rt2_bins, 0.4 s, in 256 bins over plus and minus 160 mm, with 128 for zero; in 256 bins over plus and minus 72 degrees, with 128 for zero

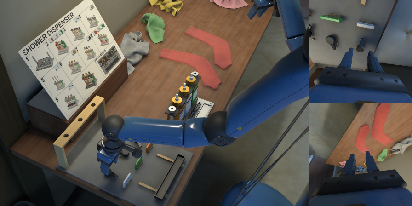R 347 -436 1121, 33 -27 -90, 64 77 0, 32. L 595 344 873, 17 0 -99, 1 100 0, 44. Base. Camera 137 928 1910, 31 -63 -71, -89 -45 1

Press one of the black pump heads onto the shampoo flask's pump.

0 128 128 128 128 128 128 169 135 128 101 128 127 128 136 128 128 128
